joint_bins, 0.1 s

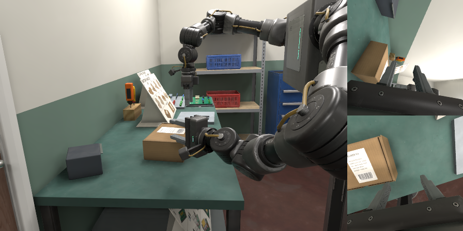R joints 107 21 -116 100 -68 12 -11, 532 -167 176, 0 1 -100, -2 -100 -1, 70. L joints 37 62 -91 120 41 -5 -43, 508 229 163, 81 -59 0, 0 0 100, 40. Torso joints 809. Base. Camera 329 951 396, 24 -94 -24, -97 -23 -4

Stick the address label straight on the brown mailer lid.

132 138 127 133 125 129 122 162 128 128 128 128 128 128 128 93 128 128 128 128
